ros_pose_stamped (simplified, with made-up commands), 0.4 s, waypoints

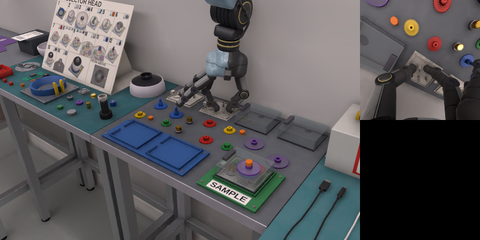R 608 -498 830, -1 6 -100, -15 99 6, 16, tips 0 -21 176, 30 124 157, 0 18 178, -30 124 157. Camera -315 -661 1348, 81 26 -52, 28 -96 -5
pose: {position: {x: 0.6076, y: -0.4977, z: 0.8298}, orientation: {x: 0.073, y: -0.997, z: -0.031, w: 0.002}}
gripper: {position: 0.0162}
thumb: {thumb_x: 0.0000, thumb_y: -0.0210, thumb_z: 0.1759}
index: {index_x: 0.0303, index_y: 0.1242, index_z: 0.1569}
middle: {middle_x: 0.0000, middle_y: 0.0185, middle_z: 0.1779}
ring: {ring_x: -0.0303, ring_y: 0.1242, ring_z: 0.1569}

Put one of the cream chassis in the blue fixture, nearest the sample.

pose: {position: {x: 0.6077, y: -0.4978, z: 0.8297}, orientation: {x: 0.071, y: -0.997, z: -0.031, w: -0.001}}
gripper: {position: 0.0054}
thumb: {thumb_x: 0.0000, thumb_y: -0.0160, thumb_z: 0.1759}
index: {index_x: 0.0303, index_y: 0.1250, index_z: 0.1568}
middle: {middle_x: 0.0000, middle_y: 0.0135, middle_z: 0.1779}
ring: {ring_x: -0.0303, ring_y: 0.1250, ring_z: 0.1568}
